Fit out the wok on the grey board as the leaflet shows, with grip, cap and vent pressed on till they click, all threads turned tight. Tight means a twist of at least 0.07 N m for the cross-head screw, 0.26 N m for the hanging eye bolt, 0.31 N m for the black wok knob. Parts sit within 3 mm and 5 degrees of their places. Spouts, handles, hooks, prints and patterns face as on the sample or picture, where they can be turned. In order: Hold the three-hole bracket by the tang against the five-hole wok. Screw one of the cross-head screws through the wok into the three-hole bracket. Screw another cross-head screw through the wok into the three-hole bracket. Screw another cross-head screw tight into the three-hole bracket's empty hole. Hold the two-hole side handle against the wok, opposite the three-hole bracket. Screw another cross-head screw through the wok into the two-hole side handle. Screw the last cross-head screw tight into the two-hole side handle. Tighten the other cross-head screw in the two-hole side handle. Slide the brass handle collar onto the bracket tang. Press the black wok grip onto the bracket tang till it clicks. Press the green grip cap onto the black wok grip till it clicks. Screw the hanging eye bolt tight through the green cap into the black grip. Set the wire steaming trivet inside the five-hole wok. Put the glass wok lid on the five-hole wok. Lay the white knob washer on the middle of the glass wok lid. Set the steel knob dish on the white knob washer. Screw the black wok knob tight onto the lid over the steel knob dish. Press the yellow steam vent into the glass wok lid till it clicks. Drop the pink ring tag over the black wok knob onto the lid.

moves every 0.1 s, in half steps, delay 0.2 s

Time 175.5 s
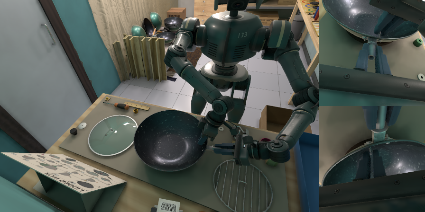C544 R527668354467594493472483405007e508596420 L540663343416541536540501592014e640635376

R508504497
R511506495
hold
R513506495
hold
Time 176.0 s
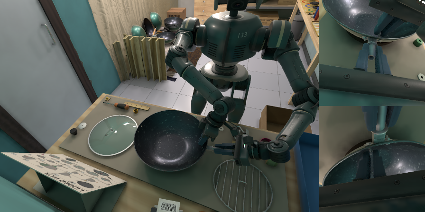C544 R528668354466594494472483406007e509597419 L540663343416541536540501592014e640635376

hold
L496500502
L494500499
L494500501
L496502504
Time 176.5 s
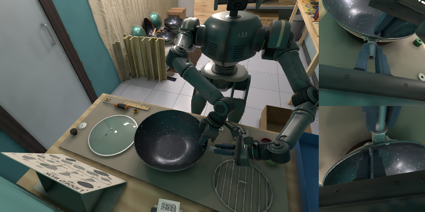C544 R528668354465594494472483406007e509597419 L540664343416540536540501592014e640635376

L495502505
L497502508
L497500508
L497498508
L497496506
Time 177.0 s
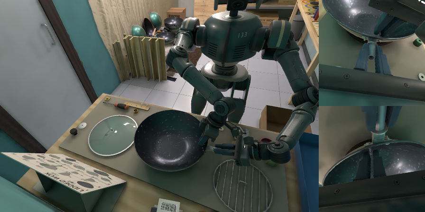C544 R528668354465594494472483406007e509597419 L540664343416540536540501592014e640635376

R513506495 L498496504
L498496502
L496496500
L494498499
L494500499
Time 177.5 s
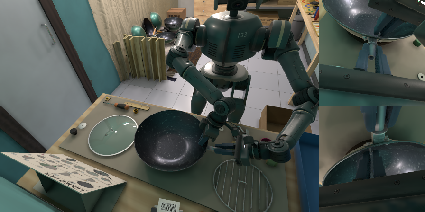C544 R528668354465594494472483406007e509597419 L540663343416541536540501592014e640635376

L496500504
hold
L495500505
hold
hold
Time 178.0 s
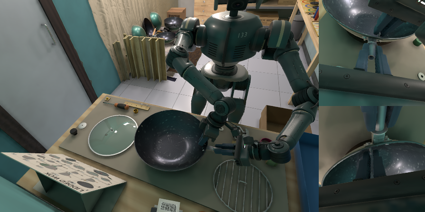C544 R528668353465594494472483406007e509597419 L541663343416541536540501591014e639635376

R506504499
R502502502
R498498504
R496496504
R494496501
hold
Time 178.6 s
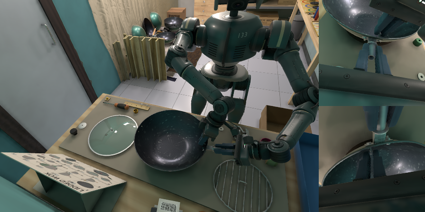C544 R528668354467594493472483405007e508597420 L540663343416541536540501592014e640635376

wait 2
R502502502
R504502502500500498500
R504504500
R504504498
R506504499
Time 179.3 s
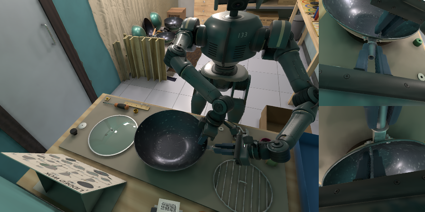C544 R528667354467594493472483405007e507596420 L540663343416541536540501592014e640635376

R506504499
R508504497
R511506495
hold
R513508495
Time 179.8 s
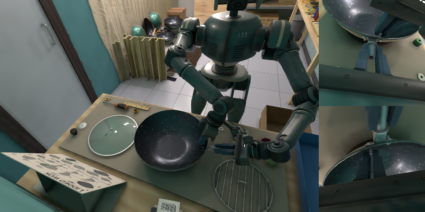C544 R528668354467594493472484406007e508597420 L540663343416541536540501592014e640635376

L496500504
hold
hold
L494498501
L494500499
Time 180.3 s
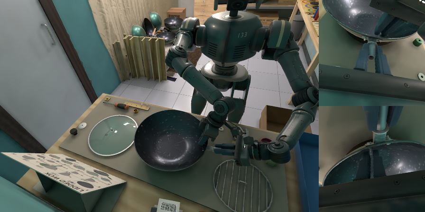C544 R528668354466594494472484406007e509597419 L540663343416541536540501592014e640635376

L494500501
L494502503
L495502505
L495502507
L495500507
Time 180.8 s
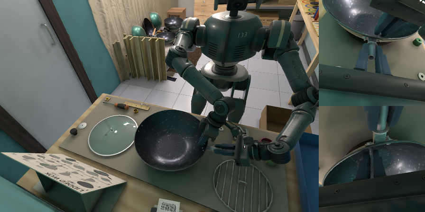C544 R528668354466594494472484406007e509597419 L540664343416541537541501591014e639635376

L497498508
L497496506
L498496504
L496496502
L494496499
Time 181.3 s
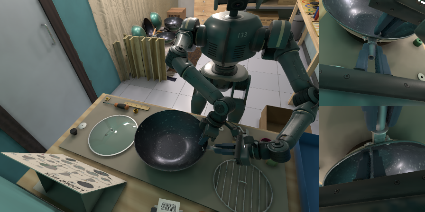C544 R528668354466594494472484405007e509597419 L541663343416541536540501592014e641635376

L494498499
L494500499
L494500501
L496500504
hold
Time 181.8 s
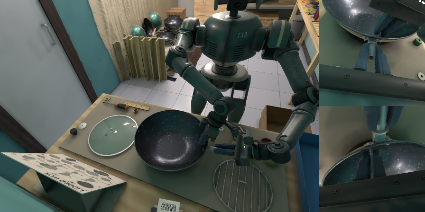C544 R528668354466594494472483406007e509597419 L540663343417541537541501591014e639635376

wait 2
R508504499
R504502502
R500498504
R496496504
R494496501
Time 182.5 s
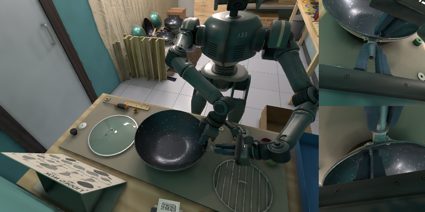C544 R528668354467594493472483405007e508597420 L540663343417541536540501591014e640635376

hold
hold
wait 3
R498502502
hold
hold
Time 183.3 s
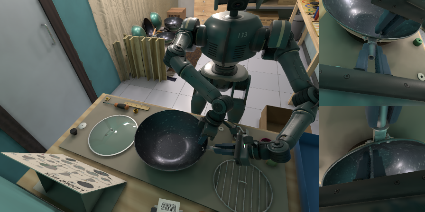C544 R527667355468594493472484405007e507596420 L540663343417542536540501591014e640635376

hold
R500498498
R504498496500500502500
R506500497
R506502499
R504504498
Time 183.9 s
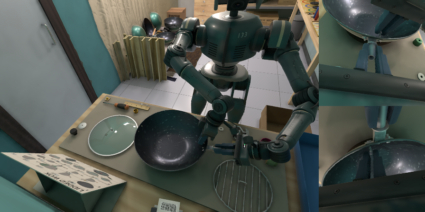C544 R528667354467594493472483405007e507596420 L540663343417541536540501591014e640635376

R506504497
R506504497
R506504497
R508506497
hold
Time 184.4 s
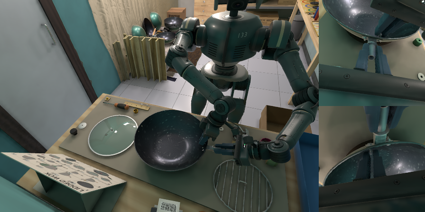C544 R529668354466594493472483405007e509597419 L540663343417541536540501591014e640635376

R508506497
L496500504
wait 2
L494500501
L494500499
L494502501
L494504503
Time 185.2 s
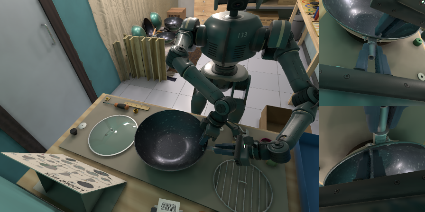C544 R529668354466594494472483406007e509597419 L540663343416541537540501591014e639635376

L495504505
L495502507
L495500507
L497500508
L497498506
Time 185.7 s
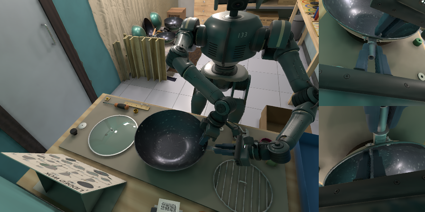C544 R529668354466594494472483406007e509597419 L541663343416541536540501592014e640635376

L498496504
L496496502
L494496499
L494498499
L494500499
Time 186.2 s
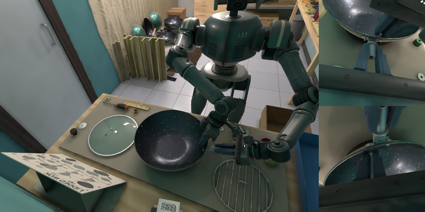C544 R529668354466594494472483405007e509597419 L541663343416541536540501592014e640635376

L496502502
L496500504
hold
L496500504
hold
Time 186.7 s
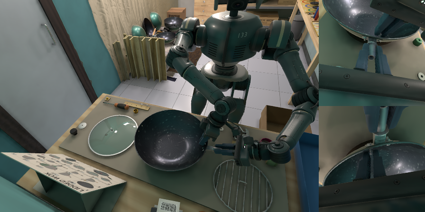C544 R529668354466594493472483406007e509597419 L540663343416541537541501591014e639635376

hold
R504502498
R500500502
R496498504
R492496503
R492496503
hold
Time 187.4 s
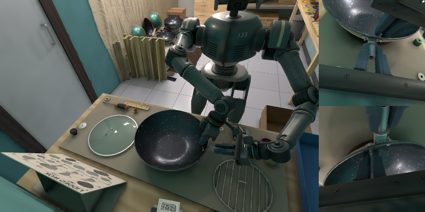C544 R529667354467594493472483405007e508596420 L540663343417542536540501592014e640635376

R500500500
hold
hold
R502502498
hold
R502502498500500498500
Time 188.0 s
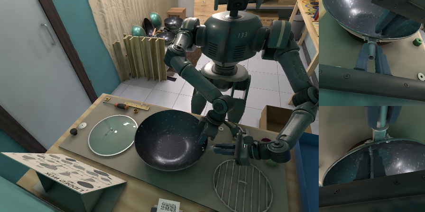C544 R528667354467594493472483405007e507596420 L540663343417542536540501592014e640635376

R504502496
R504502496
R504502498
R502502498
R504504498
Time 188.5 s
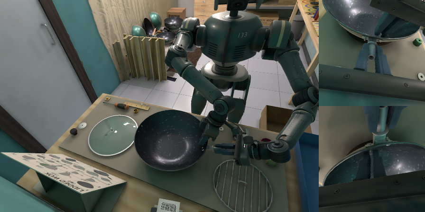C544 R529667354468594493472484405007e508597420 L540663343417542536540501592014e640635376

R504504498
R502502498
hold
hold
R500500500500500500506
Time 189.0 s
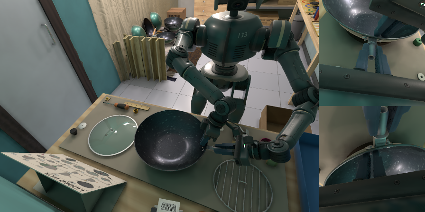C544 R530668353468594493472483405007e509597419 L540663343417542536540501592014e640635376

hold
hold
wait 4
R494492503
R487482507
R483476506
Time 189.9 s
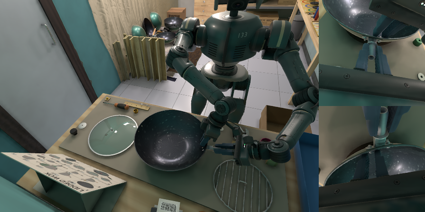C544 R530668353468594493472483405013e509597419 L540663343417541536540501592014e640635376

R485478506
R492488503
hold
R500500500
hold
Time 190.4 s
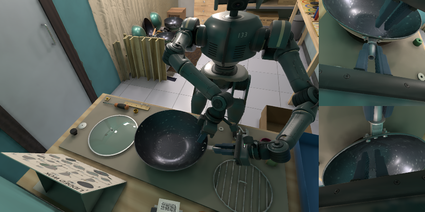C544 R527663355468594493472483405013e506594421 L540663343417541536540501592014e640635376

R500500500500498500512
R498502500503488494500
R498502500506474487500
R498504500507458477500
R498506502507446473500
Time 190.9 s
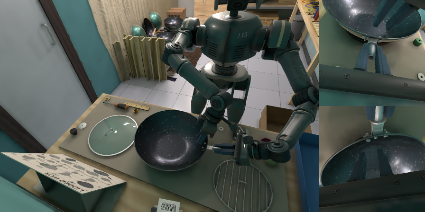C544 R526663355471595493477485404025e505594421 L540663343417541536540501592014e640635376

R498506502506438468500
R498506500504434468500e453518523
R498504500498434470500
R500504502494434469500
R500504502490434469500
